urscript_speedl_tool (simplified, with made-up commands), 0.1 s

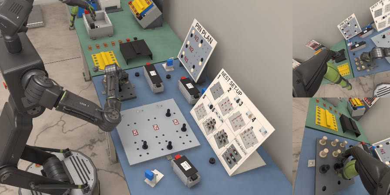R -159 1143 1304, 0 100 0, 27 0 96, 28, tips 15 25 124, 24 68 126, 6 68 125, -10 40 66, -21 38 59. L -308 740 1319, 0 100 0, -85 0 -53, 96, tips 15 12 123, 21 -106 124, 4 -106 125, -13 -107 122, -28 -104 102. Base. Camera 1174, 0 69 73, 100 0 0

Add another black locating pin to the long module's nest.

right: speedl(in_tool([-0.004, -0.001, 0.008, 0.00, 0.00, 0.00]), a=5)
right: rq_move(181)
right: set_thumb([0.000, 0.000, 0.000])
right: set_index([0.000, 0.000, 0.000])
right: set_middle([0.000, 0.000, 0.000])
right: set_ring([0.000, 0.000, 0.000])
right: set_little([0.000, 0.000, 0.000])
left: speedl(in_tool([0.000, 0.000, 0.000, 0.00, 0.00, 0.00]), a=5)
left: rq_move(0)
left: set_thumb([0.000, 0.000, 0.000])
left: set_index([0.000, 0.000, 0.000])
left: set_middle([0.000, 0.000, 0.000])
left: set_ring([0.000, 0.000, 0.000])
left: set_little([0.000, 0.000, 0.000])
set_base([0.000, 0.000, 0.00])
